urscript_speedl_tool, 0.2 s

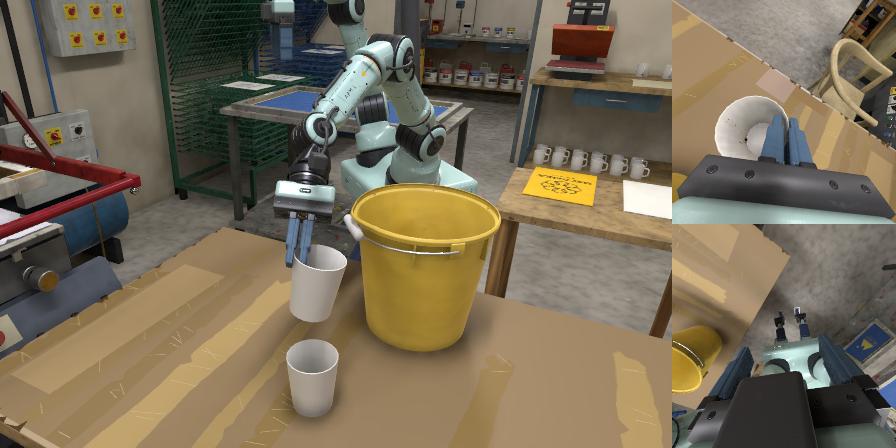R -137 141 1326, 0 100 0, -32 0 95, 94. L -55 380 679, -10 69 -72, -99 -10 4, 9. Camera 639, 1 42 91, 100 -2 0

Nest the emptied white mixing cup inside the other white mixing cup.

speedl(in_tool([0.000, 0.000, 0.000, 0.00, 0.00, 0.00]), a=5) # right
rq_move(0) # right
speedl(in_tool([-0.028, 0.018, 0.174, 0.27, -0.12, 0.43]), a=5) # left
rq_move(255) # left
